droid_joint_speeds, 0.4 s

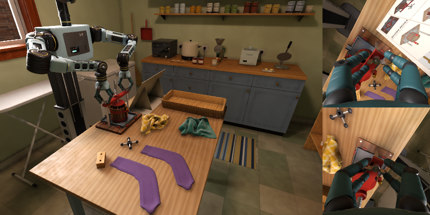R joints 79 43 -102 116 74 -76 -128, 383 -123 227, 0 0 -100, -91 -41 0, 33, tips 18 -25 131, 19 24 131, -19 24 131, -19 -24 131. L joints 76 41 -98 114 -107 79 111, 388 112 228, 0 0 -100, 82 57 -1, 32, tips 19 24 131, 19 -24 131, -19 -24 131, -19 24 131. Torso joints 928. Base. Camera 1124 -939 725, -35 81 -47, 92 39 0

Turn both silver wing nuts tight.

[0.09, -0.02, -0.10, 0.00, 0.04, 0.07, -1.13, 0.90, 0.000, 0.018, -0.002, 0.000, -0.024, -0.005, 0.000, -0.024, -0.004, 0.000, 0.023, -0.006, -0.17, 0.00, 0.18, -0.01, -0.08, 0.11, 1.82, 0.74, 0.000, -0.011, 0.002, 0.000, 0.012, 0.002, 0.000, 0.011, -0.001, 0.000, -0.013, 0.000, 0.001, 0.000, 0.000, 0.000]
